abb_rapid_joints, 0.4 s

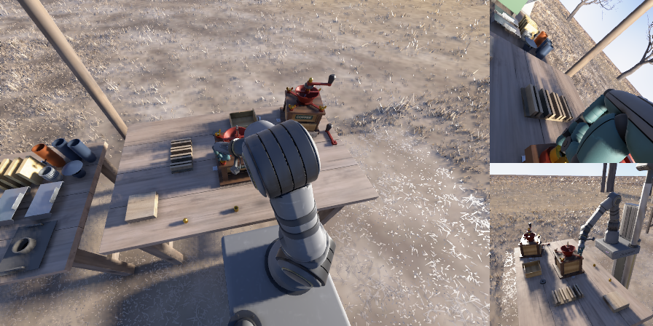R joints -48 20 -43 129 108 41 -127, 463 157 943, 18 18 -97, 68 69 26, 0, tips 18 36 68, 15 35 103, 5 37 62. Torso joints 562. Base. Head -11 54. Camera 10 145 1525, 57 -12 -81, -20 -98 0
MoveAbsJ [-48.3,19.7,-43.4,129.0,108.0,41.0,-127.5], vmax, fine, tool0;
g_MoveTo 0.0;
Set_thumb [17.8,36.2,67.7];
Set_index [15.3,35.5,102.8];
Set_middle [5.3,36.8,62.4];
Set_torso [562.4];
Set_base [0.0,0.0,0.0];
Set_head [-11.5,54.3];

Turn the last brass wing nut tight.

MoveAbsJ [-44.6,20.2,-45.2,129.3,104.9,44.9,-128.3], vmax, fine, tool0;
Set_thumb [17.9,37.3,67.7];
Set_index [14.2,37.9,103.4];
Set_middle [5.5,37.0,62.8];
Set_base [0.1,0.0,0.0];
Set_head [-11.5,54.2];
